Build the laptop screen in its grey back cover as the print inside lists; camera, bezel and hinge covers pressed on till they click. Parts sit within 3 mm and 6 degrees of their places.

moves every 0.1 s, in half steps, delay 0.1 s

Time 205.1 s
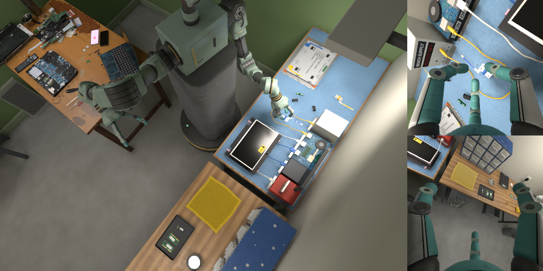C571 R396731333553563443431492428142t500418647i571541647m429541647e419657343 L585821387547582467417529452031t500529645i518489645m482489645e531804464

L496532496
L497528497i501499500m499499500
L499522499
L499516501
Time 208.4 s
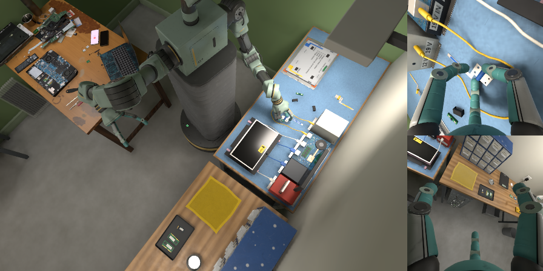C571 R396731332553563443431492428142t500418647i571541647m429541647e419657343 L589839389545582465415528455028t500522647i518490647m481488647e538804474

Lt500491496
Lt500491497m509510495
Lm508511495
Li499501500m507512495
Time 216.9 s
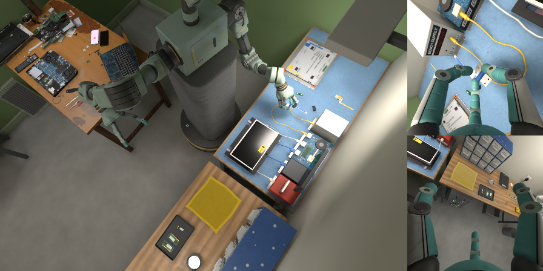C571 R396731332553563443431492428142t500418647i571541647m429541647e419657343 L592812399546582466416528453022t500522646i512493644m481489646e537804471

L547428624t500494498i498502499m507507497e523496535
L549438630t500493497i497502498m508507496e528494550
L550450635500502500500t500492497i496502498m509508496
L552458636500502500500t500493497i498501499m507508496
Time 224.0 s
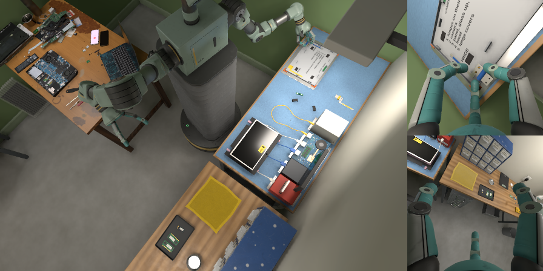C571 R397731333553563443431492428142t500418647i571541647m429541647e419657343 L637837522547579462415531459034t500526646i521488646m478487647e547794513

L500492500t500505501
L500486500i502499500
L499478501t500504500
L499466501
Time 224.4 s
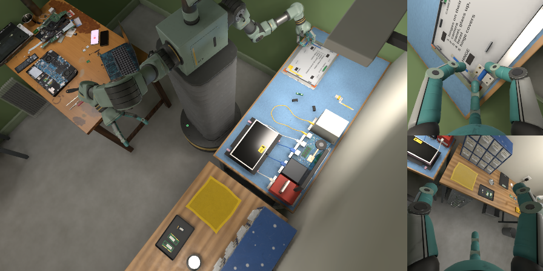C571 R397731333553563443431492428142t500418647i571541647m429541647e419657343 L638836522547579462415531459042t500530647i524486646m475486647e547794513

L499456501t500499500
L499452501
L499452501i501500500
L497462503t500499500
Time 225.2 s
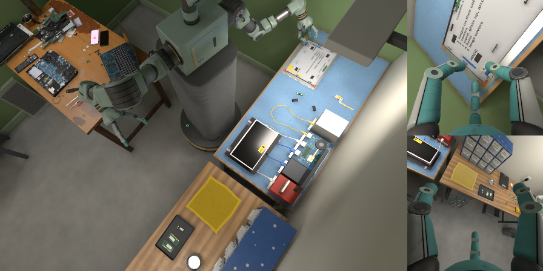C571 R397731333553563443431492428142t500418647i571541647m429541647e419657343 L637826522547579462415531459043t500530647i526486646m475486647e547793515

hold
hold
hold
L501486489t500498499i498501499m503501499
L506476473499500499500t500494498i493503498m507504498
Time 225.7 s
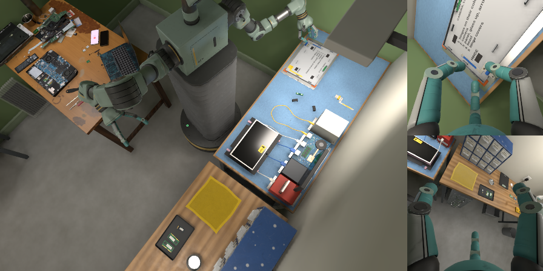C571 R397731333553563443431492428142t500418647i571541647m429541647e419657343 L637826522547579462415531459043t500530647i526486646m475486647e548793515

L513468446t500498500i498501500m502501500
L520468420t500496499i495503499m505503498
L526470394499498499500t500502501i503499501m497498501e520512444
L531472376e524512431
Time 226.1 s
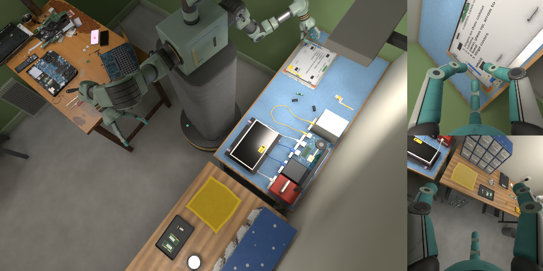C571 R397731333553563443431492428142t500418647i571541647m429541647e419657343 L640822514548579462415532458033t500526646i521488645m480488645e548794513

L535478365i503498501e524512419
L536482360497498497500e526510415
L536486358e526506412
L536488358496498498500e525504411
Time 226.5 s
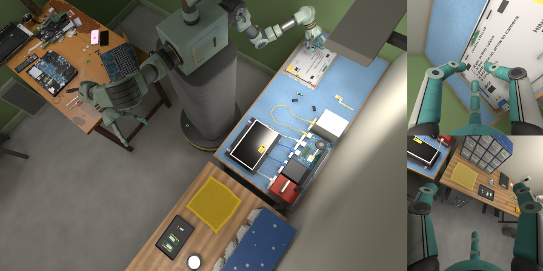C571 R397731333553563443431492428142t500418647i571541647m429541647e419657343 L645819494549579462415532457039t500528646i524486646m476486646e552796502

L536490358497498497500e526500409
L536494358
L536496358497498497500
L536498358
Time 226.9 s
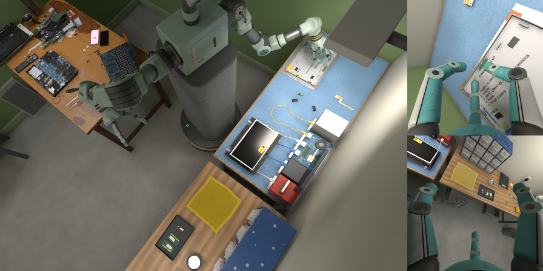C571 R397731333553563443431492428142t500418647i571541647m429541647e419657343 L651818473550578461416532456039t500528646i524486646m476486646e555796489

L536500358
L536504358499498499500
L536508358497498497500
L535510359
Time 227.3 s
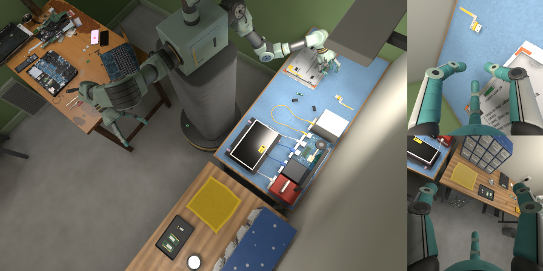C571 R397731333553563443431492428142t500418647i571541647m429541647e419657343 L658819449551577461417532455039t500528646i524486646m476486646e560793474

L535516359497498497500
L535520365
L531526376499498499500
L527530392499498499500
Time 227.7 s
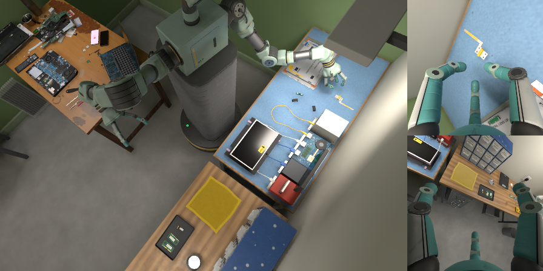C571 R397731333553563443431492428142t500418647i571541647m429541647e419657343 L662822430552576461417532454039t500528646i524486646m476486646e563790465

L520532418
L515530441
L508526466
L504518483499500499500
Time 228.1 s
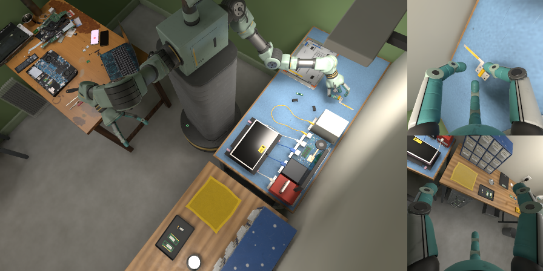C571 R397731333553563443431492428142t500418647i571541647m429541647e419657343 L666827417552576461418533453039t500528646i524486646m476486646e567785458

hold
L500504500
hold
hold
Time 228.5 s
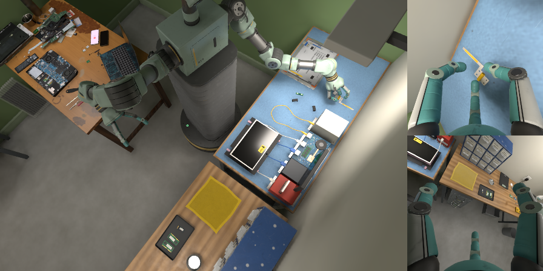C571 R397731333553563443431492428142t500418647i571541647m429541647e419657343 L666829416553575461418533453039t500528646i524486646m476486646e567785457

L499498501
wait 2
L505506506
L512514511
L523526517500502500500
L529534520
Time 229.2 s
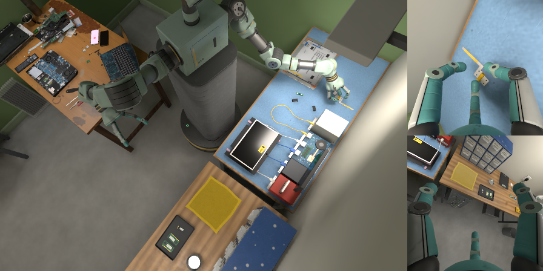C571 R397731333553563443431492428142t500418647i571541647m429541647e419657343 L667830416553575461418533453039t500528646i524486646m476486646e568784458

L527536519500504500500
L522534518
L513528515
L508522509
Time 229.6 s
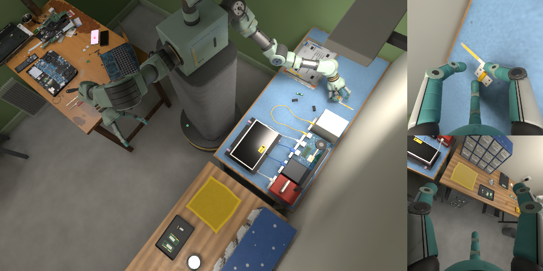C571 R397731333553563443431492428142t500418647i571541647m429541647e419657343 L671835418552576460417533454039t500528646i524486646m476486646e573780460

L503514506
L501508504
L498504504
hold
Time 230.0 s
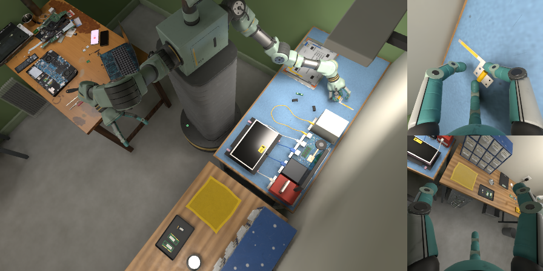C571 R396731333553563443431492428142t500418647i571541647m429541647e419657343 L672838419552575460417533454039t500528646i524486646m476486646e575778461

hold
Lt500497500i497502500m503502500
Lt500496500i496502500m504502500
Lm504502500
Lt500496500i496502500m504502500
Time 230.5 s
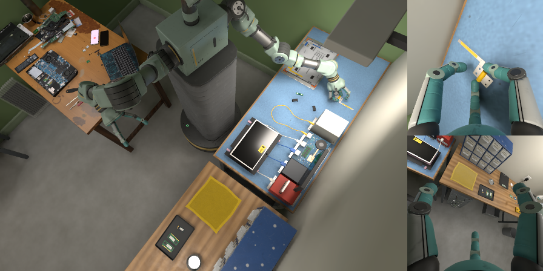C571 R396731333553563443431492428142t500418647i571541647m429541647e419657343 L672839419552575460417533454034t500525646i522487646m478487646e576778461

Lt500497501i496502500m504502500
Lt500501501i499501500m500501500
Lt500498499i497502498m504504498
Lt500494497i493504496m509506495
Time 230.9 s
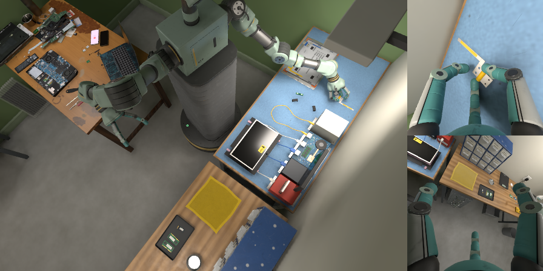C571 R396731333553563443431492428142t500418647i571541647m429541647e419657343 L672839419552575460417533454028t500523647i518489646m481488647e576778461

Lt500491496i490506495m512508494
hold
Lt500491497i495503498m509509496
Lm507510496
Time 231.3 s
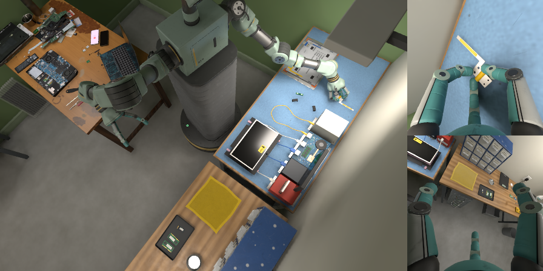C571 R397731333553563443431492428142t500418647i571541647m429541647e419657343 L673839419552575460417533454019t500521645i510494642m485487645e576778461

Lt500492497m507511496
hold
hold
L499496501m507512495
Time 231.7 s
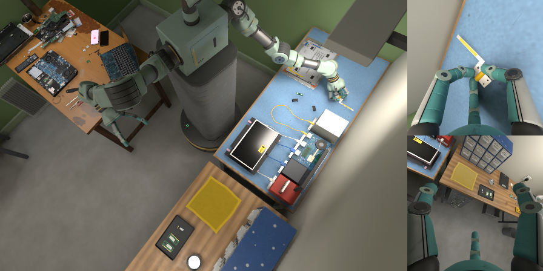C571 R396731333553563443431492428142t500418647i571541647m429541647e419657343 L672839419552575460417533454017t500521646i508496641m485487646e576778461

L499490501
L499482501
L499474501t500494497i502499501m504512496
L499462501t500496499i505497503m501509498
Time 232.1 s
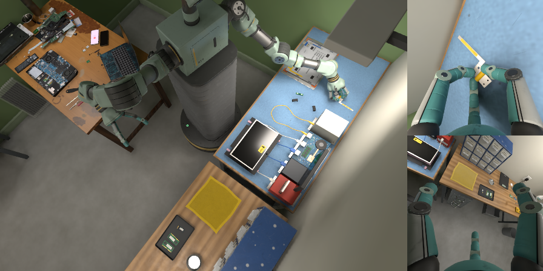C571 R397731333553563443431492428142t500418647i571541647m429541647e419657343 L672839419552576460417533454017t500521646i508496641m484487646e575778461

L497456503t500496499i506496504m500507499
L497454503
L497456503t500495498i502499501
L499464501
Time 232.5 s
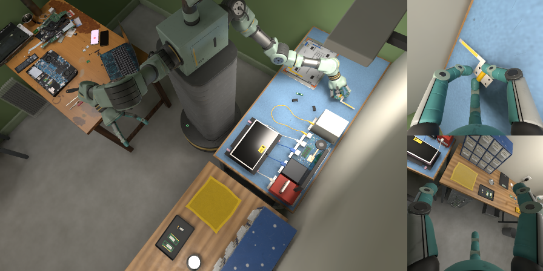C571 R397731333553563443431492428142t500418647i571541647m429541647e419657343 L672833419552575460417533454023t500522646i513492645m481489647e574779461

L499474501
hold
hold
L499494501
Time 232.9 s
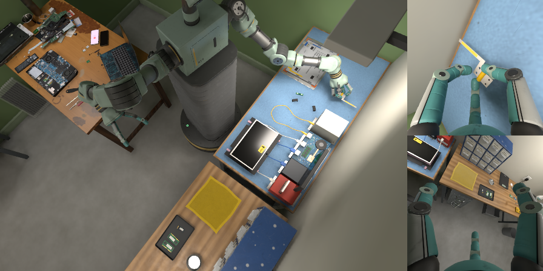C571 R397731333553563443431492428142t500418647i571541647m429541647e419657343 L672829419552575460417533454023t500522646i513492645m481489647e573780460

hold
Lt500496499m504505498
hold
hold
L490484509
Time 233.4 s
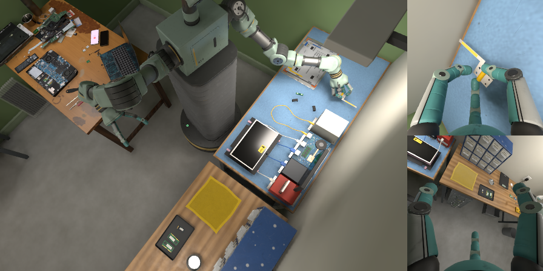C571 R397731333553563443431492428142t500418647i571541647m429541647e419657343 L672829419552575460417533454024t500522646i513492645m481489647e573780460

L479474521
L457466541
L436464560
L415468582
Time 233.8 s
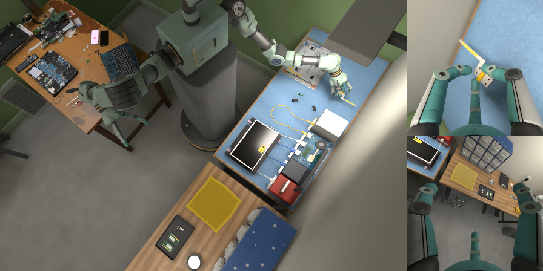C571 R397731333553563443431492428142t500418647i571541647m429541647e419657343 L670826421552575460417533455024t500522646i513492645m481489647e571783461

L400472592t500495498i499500499m506506497
L392480601t500494498i498501499m507506496
L388486605501500499500t500493497i497502498m509507495
L386490607t500492497i496502498m509508495e405556550
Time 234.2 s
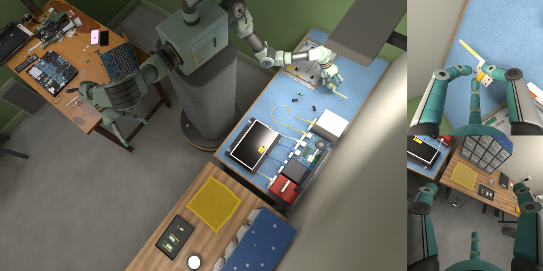C571 R396731333553563443431492428142t500418647i571541647m429541647e419657343 L657822433552575460417533454023t500522646i513493644m481489647e558793467

L386494607t500491496i496503498m509509495e405550553
L386498607m509510495e403544557
L386504607e403538562
L386508607m508511495e400532568
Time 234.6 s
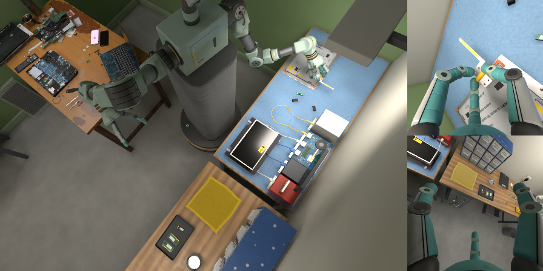C571 R397731333553563443431492428142t500418647i571541647m429541647e419657343 L640821449553575460418534455018t500521646i509495642m483488646e544802475

L386512607500502500500e397526571
L388516605501502499500
L389522604
L400528595t500493497i501499500m506510496
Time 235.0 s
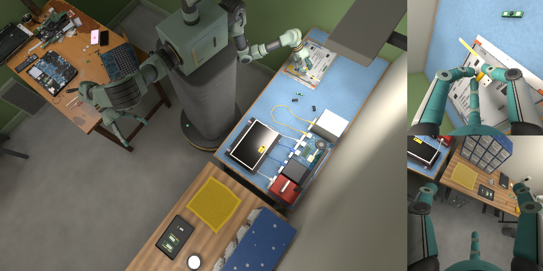C571 R396731333553563443431492428142t500418647i571541647m429541647e419657343 L623823464553575460417534455018t500521646i508496642m483488646e528806485

L413534583t500495498i505497502m502508498e407502548
L435538563t500496499i506496503m501506499
L454538544
L473532527
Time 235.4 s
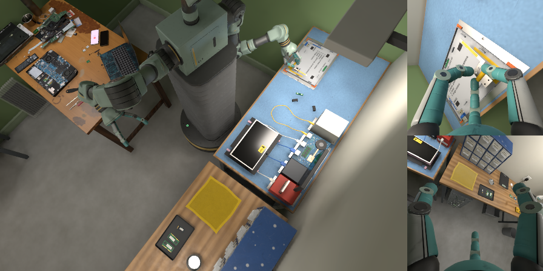C571 R396731333553563443431492428142t500418647i571541647m429541647e419657343 L609828477553575461417535455021t500522646i511494643m482489647e513807494

L486524515
L494514508
hold
hold
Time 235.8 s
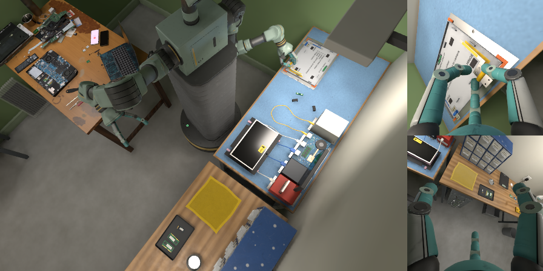C571 R397731333553563443431492428142t500418647i571541647m429541647e419657343 L606832480553575461417535456024t500522647i514492644m481489647e508807494

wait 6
L501500501
hold
hold
hold
L500502503
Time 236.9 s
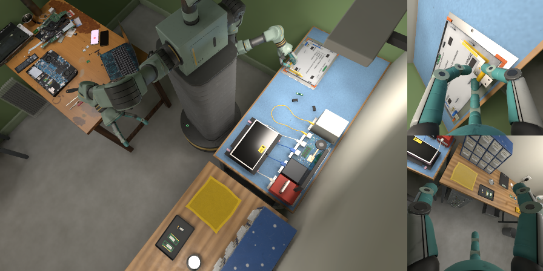C571 R396731333553563443431492428142t500418647i571541647m429541647e419657343 L606833481553575461417535456024t500522647i514492644m481489647e508807494

L500506503
L500512503500500503500
L500518503
L500518503
L501516501
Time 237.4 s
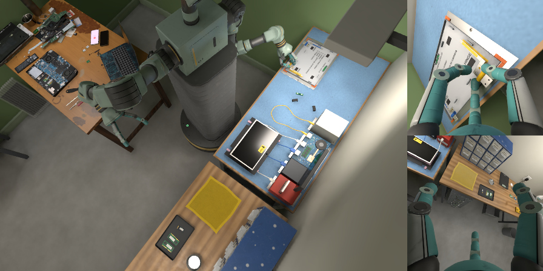C571 R396731333553563443431492428142t500418647i571541647m429541647e419657343 L606834481552576461417534456024t500522647i514492644m481489647e508807494

L500512503
L500508500
L499504501
L500502503
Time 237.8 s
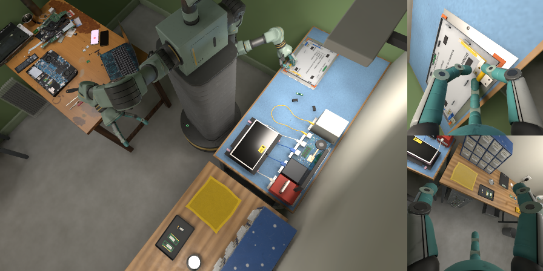C571 R396731333553563443431492428142t500418647i571541647m429541647e419657343 L606837481552576461417534456024t500522647i514492644m481489647e508807494

hold
L500500503
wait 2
Lt500498499m502502499
Lt500501500m501500500
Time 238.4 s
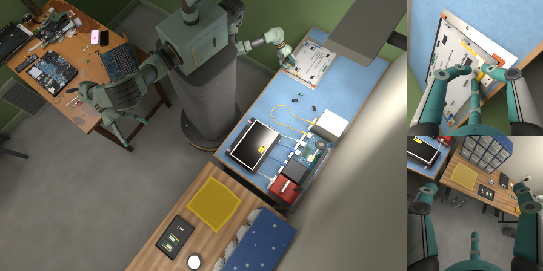C571 R396731333553563443431492428142t500418647i571541647m429541647e419657343 L606837481552576461417534456024t500522647i514492644m481489647e508807494

Lt500502500i501499500m499499500
Lt500503500i503498500m497499500
Lt500503500i504498500m496499500
Lt500503500
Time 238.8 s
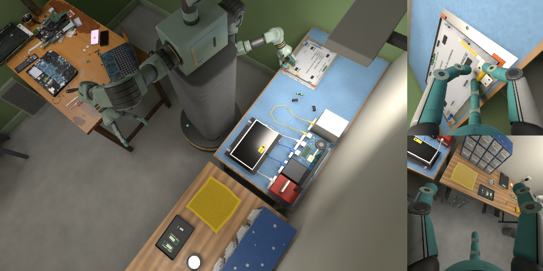C571 R396731333553563443431492428142t500418647i571541647m429541647e419657343 L606837481552576461417534456028t500524646i515491644m480488647e508807494

Lt500503500m497499500
Lm497499500
Lm497499500
Lt500502500
Lt500503500m497499500
Lt500503501
L501498501t500506501i506497501m494498500
L501496501t500506502i507496502m494498501
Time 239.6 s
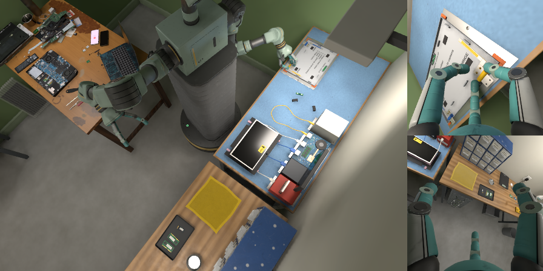C571 R396731333553563443431492428142t500418647i571541647m429541647e419657343 L606837481552576461417534456033t500527646i518490645m477486646e508807494

L501490501t500506501
L501484501t500505501m496499501
L500474503
L500460503t500499500i501499500m501501500e509500508
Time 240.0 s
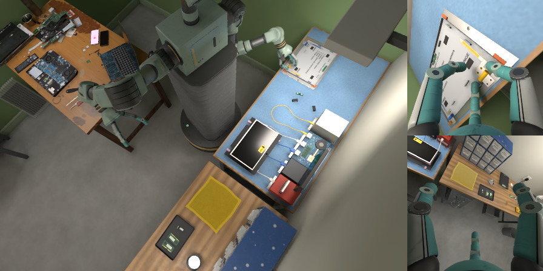C571 R396731333553563443431492428142t500418647i571541647m429541647e419657343 L606836481552576461417534456045t500532647i524486646m472484647e508807494

L499452501t500497499m503501499
L499450501t500496499
L499456501m502501500
L500468503
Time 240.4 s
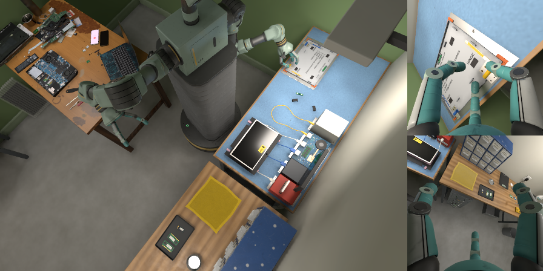C571 R396731333553563443431492428142t500418647i571541647m429541647e419657343 L606830481552576461417534456044t500531647i525486646m474485646e509807496

L500478503
hold
hold
hold
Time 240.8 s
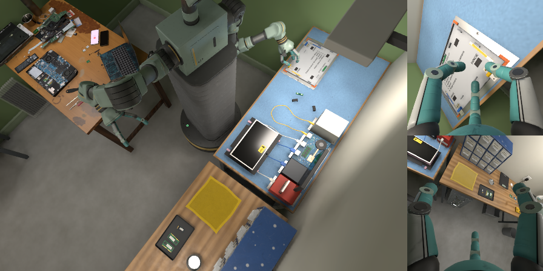C571 R396731333553563443431492428142t500418647i571541647m429541647e419657343 L606826481552576461417534456043t500530646i525485646m474485647e511807498

hold
Li501500500
Lt500507502i507496502m494496502
Lt500524505i521488504m479488504
Lt500539503i536479502m464479502
Lt500543498i538478498m462478498
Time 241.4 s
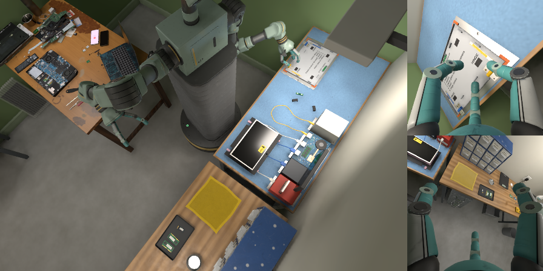C571 R396731333553563443431492428142t500418647i571541647m429541647e419657343 L606826481552576461417534456071t500544650i537479650m463479650e511807498

Li527484496m473484496
Lt500515496m486492496
hold
hold
